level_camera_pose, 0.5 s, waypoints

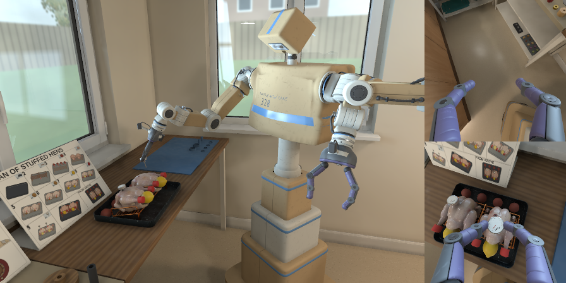R -321 463 1188, -49 87 -7, -4 6 100, 24, tips 0 -20 145, 0 21 146. L 299 396 673, -34 84 -43, -79 0 62, 75, tips 0 46 146, 0 -46 147. Base. Camera 659, -1 32 95, 100 3 0
R420616547451587493496506600024t500500500i500500500 L575599418466584457421500562075t500500500i500500500 B500500500

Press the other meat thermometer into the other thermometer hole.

R411625546452587493496506600009t500526487i500461479 L575599418466584457421500562076
